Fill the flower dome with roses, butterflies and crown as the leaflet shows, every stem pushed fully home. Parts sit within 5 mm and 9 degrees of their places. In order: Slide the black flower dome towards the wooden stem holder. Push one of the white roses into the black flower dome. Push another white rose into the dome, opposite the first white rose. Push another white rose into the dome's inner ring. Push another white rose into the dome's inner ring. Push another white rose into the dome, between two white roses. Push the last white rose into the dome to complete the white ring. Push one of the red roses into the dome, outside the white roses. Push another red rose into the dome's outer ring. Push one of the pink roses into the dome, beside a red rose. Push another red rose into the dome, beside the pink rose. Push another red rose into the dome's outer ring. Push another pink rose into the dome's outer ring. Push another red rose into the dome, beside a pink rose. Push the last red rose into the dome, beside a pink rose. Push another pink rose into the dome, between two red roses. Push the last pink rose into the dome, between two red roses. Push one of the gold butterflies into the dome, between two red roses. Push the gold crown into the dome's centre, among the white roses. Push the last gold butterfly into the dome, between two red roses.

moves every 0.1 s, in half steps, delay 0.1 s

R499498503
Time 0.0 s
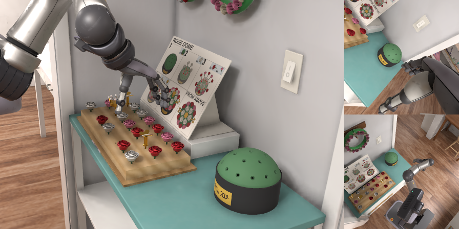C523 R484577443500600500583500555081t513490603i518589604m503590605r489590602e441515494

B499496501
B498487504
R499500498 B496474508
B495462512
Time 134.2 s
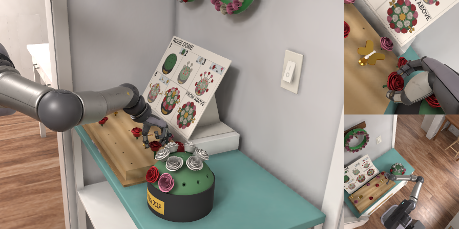C523 R490640527500600500590501544036t513514604i520562605m506563605r492534552e441583448

R498422501
R498446501r500500498
R498474501
hold
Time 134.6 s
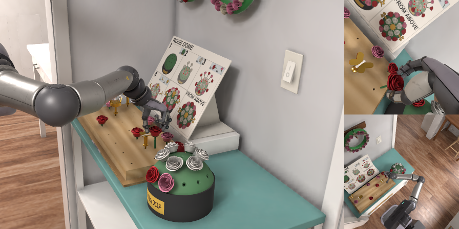C523 R490628527500600500590500544036t513514605i520562605m506562605r492534550e440579447

Rt501512498r500501498
hold
R498494501
R498470501502502499500e496500495
R500438496504506498500r500501500e493494492
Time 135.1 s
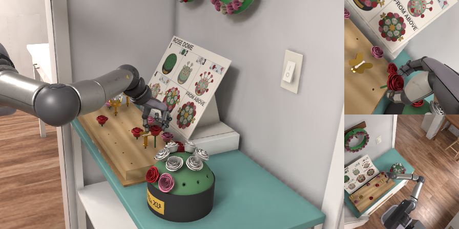C523 R490628527500600500590501544036t513514604i520562605m506562605r492535547e440579447

R505408476513518501500e481494480
R511392448523530504500
R519398413531542507500
R525412386534548510500
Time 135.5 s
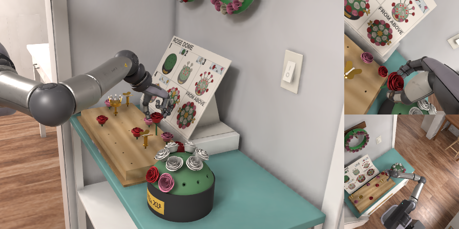C523 R491617525500600505593499537036t513514604i520562605m506562605r492536547e436578444

R530434367536550514500
R533452357535550516500
R535472352535548518500
R537488351534546521500
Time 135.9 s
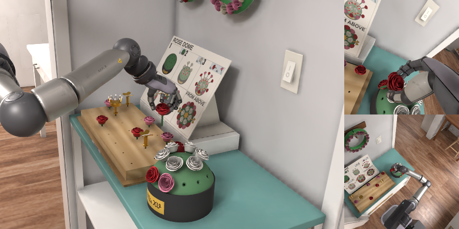C523 R497601501498596529600501505036t513514604i520562605m506562605r492536547e424580434

R537504351534546525500
R537516351535544527500
R536530354534544530500
R535544358534542531500
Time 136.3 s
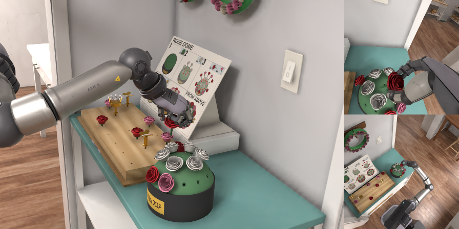C523 R503600474496586551596518478036t513514604i520562605m506562605r492536547e416584430

R535562367534540536500
R532576381535540538500
R527592413533538538500
R520602449530534537500
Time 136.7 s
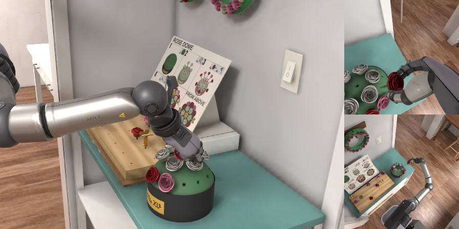C523 R510610450494571570581545462036t513514604i520562605m506562605r492536547e419583431

R509590496522524528500
R501566530513514516500
R497536536
hold
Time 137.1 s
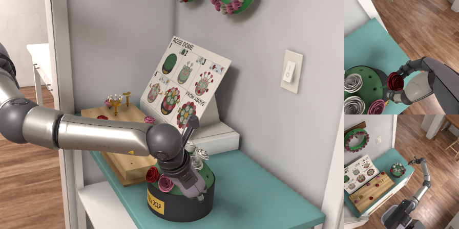C523 R512626446494557582564565459036t513514604i520562605m506562605r492536547e425583434

hold
hold
R499500503
R498500505
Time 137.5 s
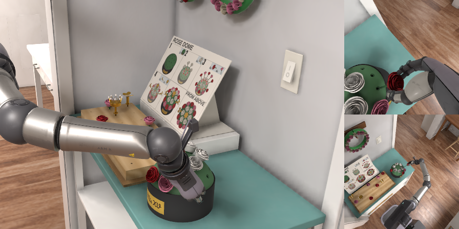C523 R512628449494557582563566459036t513514604i520562605m506562605r492536547e424583434

R497504510
R498504512
R499506513
R499506513
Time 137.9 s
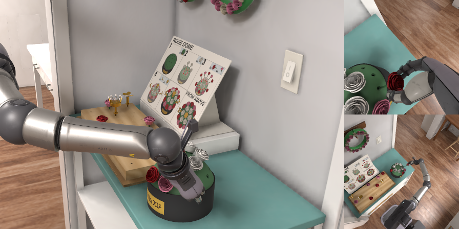C523 R512629450494557582564565459036t513514604i520562605m506562605r492536547e424583434

R497506514
R496506512
R496506512
R498506512
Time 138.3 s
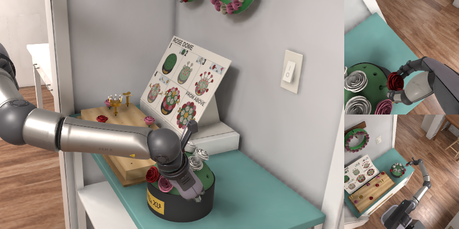C523 R512630452494557582564565459036t513514604i520562605m506562605r492536547e424584434

R499506513
R499506513
R497506514t502512498r500501499
R496506512
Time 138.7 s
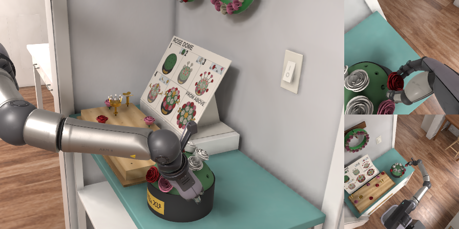C523 R512632454494557582564565459036t513514604i520562605m506562605r492536547e424584434

R498506512
R498506512
R499506513
R497506514
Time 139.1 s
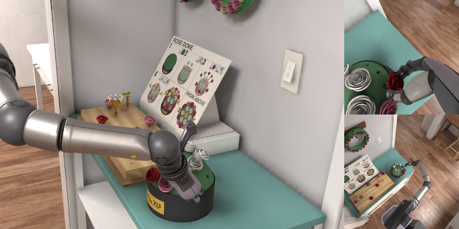C523 R512633456494557582564565459036t514514604i520562605m506562605r492537546e423584434

R499506513
R498506512
R499506513
R497508514
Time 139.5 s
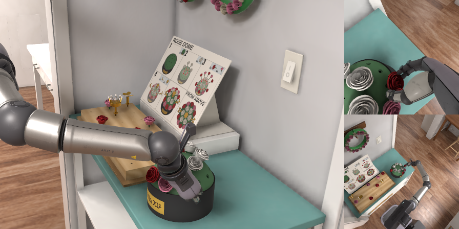C523 R512635458494557582564565459036t514514604i520562605m506562605r492537546e423584434

R497508514
R498506512
R498506512
R498504512
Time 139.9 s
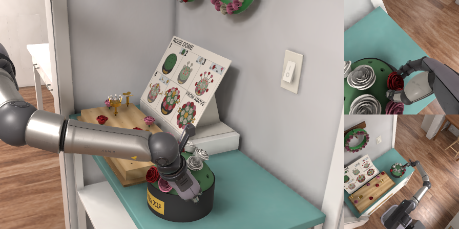C523 R511636460494557582564565459036t514514604i520562605m506562605r492537546e423584434

hold
R499502507
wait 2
R499502507t500506500i500497500m500498500
R499504509t499500500i500500501m500500501
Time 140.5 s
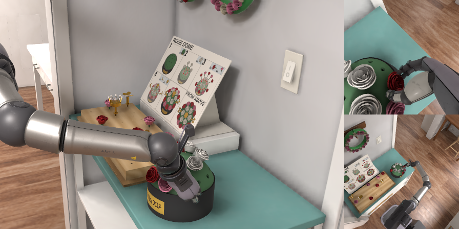C523 R511636460495557582564565459036t514514604i520562605m506562605r492537546e423584434

Rt500499500i500502500m500502500
Rt500498500i500503500m500503500
Rt500497500i500504500m500504500
R498494496t500492500i500509500m500509500r500499502
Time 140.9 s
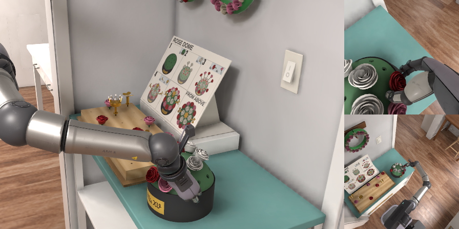C523 R511637462494557582564566459040t514512605i520564605m506564605r492537546e424584434

R501480476t500491500i500512500m500512500r500499504
R501460454499498498500t499493500r500499504
R494440453494488485500r500499505
R485426469488478470500r500499504
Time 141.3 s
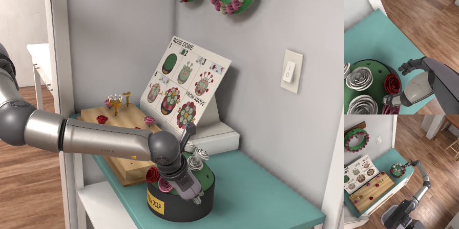C523 R512633456494557582564565459061t513503605i520576606m506576605r492535550e423584434

R469424508483468457500r500499504
R457428548480462452500e431510468
R447436582480456450500
R440444602480454452500
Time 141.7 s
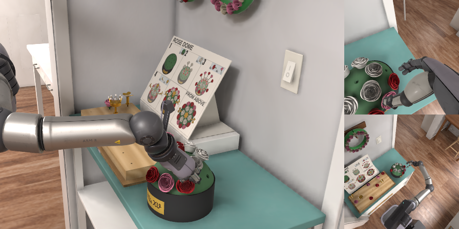C523 R506620458495567574586541469062t512502605i520577606m506577605r492534555e414585429

R435450617481452454500
R433456627482452456500
R429464634481450458500
R427468640480448461500
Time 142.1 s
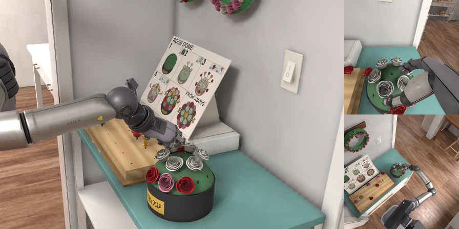C523 R495612479496578563599511493062t512502605i520577606m506577605r492534555e404587426

R424474643481448463500
R425480645481448464500
R425486645482446466500
R425492645481446469500
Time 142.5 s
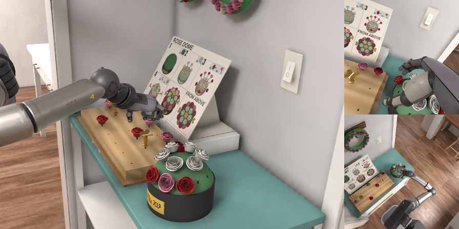C523 R481608504497586551596489525062t512502605i520577606m506577605r492534555e405587426

R425498645480444471500
R427502646481444473500
R427506646479444476500
R427512646479442476500
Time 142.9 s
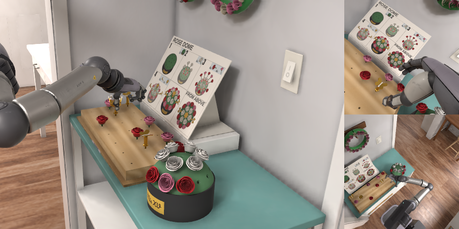C523 R470608526497592540581479555062t512502605i520577606m506577605r492534555e418584431

R425518645480440478500
R426524642479440480500e614466616
R429530639478438483500e605472632
R432538635479438485500e592480642
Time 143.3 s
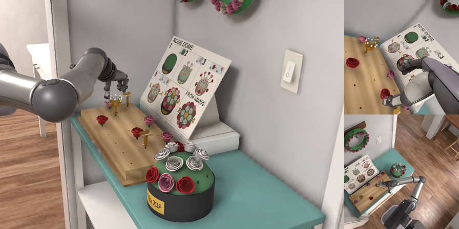C523 R456612555499597524548480585062t512502605i520577606m506577605r492534555e439577447

R433548628480436487500e574486645
R438556618478436489500e556496650
R445570604477436492500
R455582587480440493500
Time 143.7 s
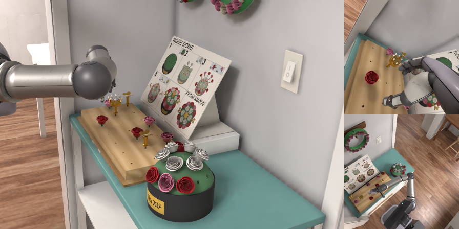C523 R444621577500600509509491599062t512502605i520577606m506577605r492534555e454574473

R471588557485454495500
R485582528490472497500
R494554507496486500500e503530518
R496524502
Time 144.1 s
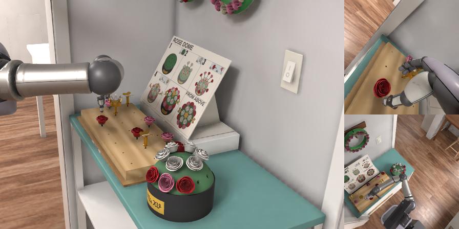C523 R440636587501600500482500598062t512502605i520577606m506577605r492534555e457578492

R497506499
R498500501
hold
R498504501t500504500i500497500m500496500
R498522496i500496500m500495500
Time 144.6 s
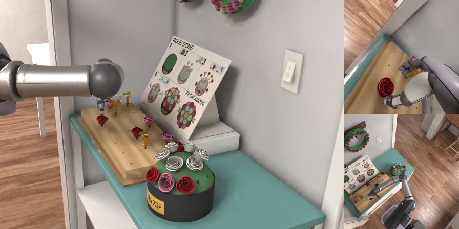C523 R440638587501600500481500598062t512502605i520577606m506577605r492534555e458580492

R498542494t500504500i500496500m500495500
R498544494501500502500t500504500i500496500m500495500
R497534499t500504500i500496500m500495500
R498518501t500504500i500496500m500495500
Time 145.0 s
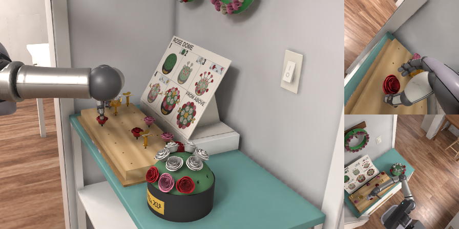C523 R440643586500600500481500598054t513506605i520573606m506572605r492534555e458582492

Rt500504500i500495500m500495500
Rt500504500i500495500m500495500
Rt500504500i500495500m500495500
Rt500504500i500495500m500495500
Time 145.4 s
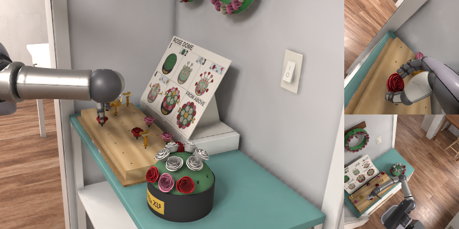C523 R440646586500600500481500598043t513510605i520567606m506565605r492534555e458583492

Rt500499500i500494500m500499500
Ri500494500
R498498501t500502499i500499499m500498499
R498488501t500508499i499498499m500496499
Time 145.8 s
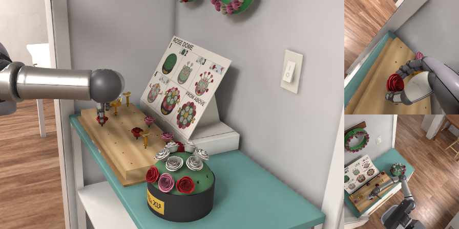C523 R439646586500600500481500598038t513511605i520561606m506563606r492534555e458583492

R497474499t500509499r500500497
R498450501t501509499i499497500m500496499e500482494
R498432501i500496500m500495499e499472492
R498420501r500500498e498466490
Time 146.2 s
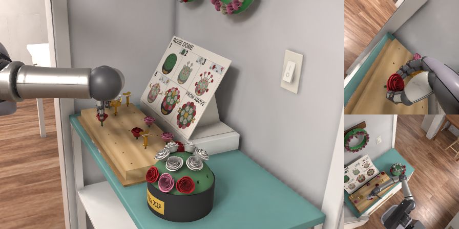C523 R439642586500600500481500598036t513513604i520561605m506562605r492534553e458582492

R498420501t500508499i500496499r500500498e497464493
R498444501e498476494
Rr500500498e499490498
hold
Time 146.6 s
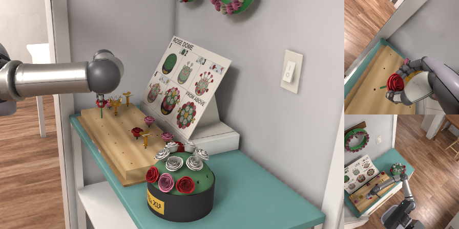C523 R440629586500600500481500598036t513513604i520561605m506562605r492534551e457576490

hold
R498500501r500501498
hold
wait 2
R496500500
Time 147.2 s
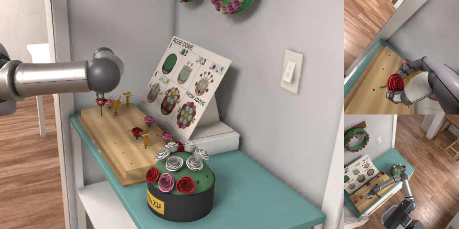C523 R440628586500600500481500598036t513513604i520561605m506562605r492535548e457576490

hold
hold
hold
R499472498498498494500
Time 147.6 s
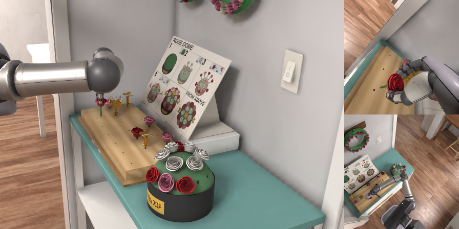C523 R439628586500600500481500598036t513513604i520561605m506562605r492535548e457576490

R502448488495496489500
R511434457489488479500
R520440421484482470500e487460447
R531456390477478464500t500509499r500501500e484470422
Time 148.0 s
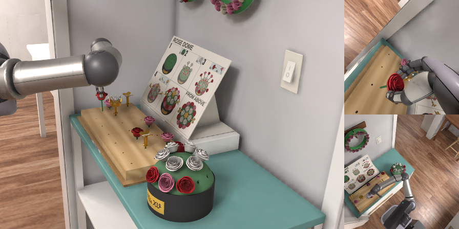C523 R441620581508600496477506597036t513513604i520561605m506562605r492535548e456571489

R538476375474476463500t500510499i499496499m499494498e479482411
R542492369473478466500t500511499i499495499e473492407
R543500366473478466500t500512498e467502401
R543506366472480468500r499500499e462512401
